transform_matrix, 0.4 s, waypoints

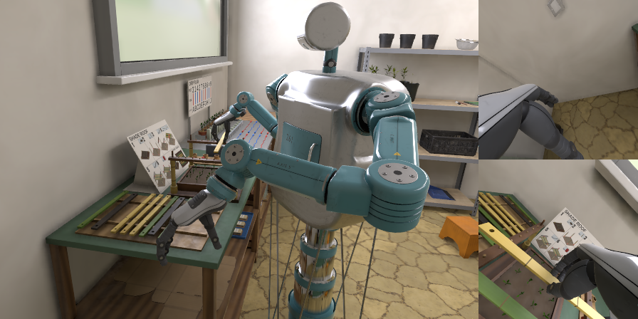R 126 -615 1046, 1 -1 -100, 85 -53 1, 14, tips 14 32 126, 23 60 126, 4 62 125. L 514 211 1052, 0 0 -100, -100 0 0, 96, tips 15 12 123, 21 -106 124, 4 -106 125. Base. Camera 677 797 1456, -39 -86 -32, -91 41 3
right matrix: 0.530 0.848 0.010 0.126 0.848 -0.530 -0.008 -0.615 -0.002 0.013 -1.000 1.046; gripper: 0.014; thumb: 0.014 0.032 0.126; index: 0.023 0.060 0.126; middle: 0.004 0.062 0.125
left matrix: 0.000 -1.000 0.000 0.514 -1.000 0.000 -0.001 0.211 0.001 0.000 -1.000 1.052; gripper: 0.096; thumb: 0.015 0.012 0.123; index: 0.021 -0.106 0.124; middle: 0.004 -0.106 0.125
base: 0.000 0.000 0.000

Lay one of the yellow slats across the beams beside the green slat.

right matrix: 0.530 0.848 0.000 0.096 0.848 -0.530 0.000 -0.615 0.000 0.000 -1.000 1.026; gripper: 0.000; thumb: 0.015 0.043 0.123; index: 0.022 0.054 0.125; middle: 0.004 0.057 0.124
left matrix: 0.000 -1.000 0.000 0.514 -1.000 0.000 0.000 0.211 0.000 0.000 -1.000 1.052
